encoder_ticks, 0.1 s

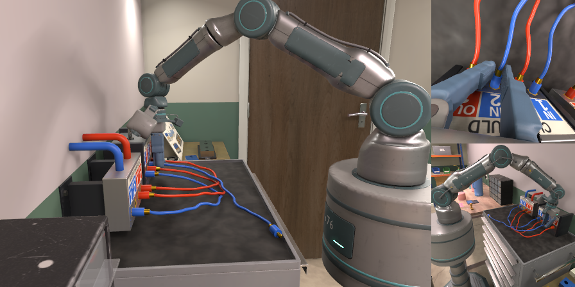R joints 31 52 72 7 60 -32, 603 -321 1018, -2 14 -99, 6 99 14, 17. Torso joints 305. Camera 567 707 1336, -14 -96 -24, -99 14 0
2406,2645,2871,2129,2736,1684,17,305

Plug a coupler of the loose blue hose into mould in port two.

2407,2638,2882,2133,2725,1677,10,305
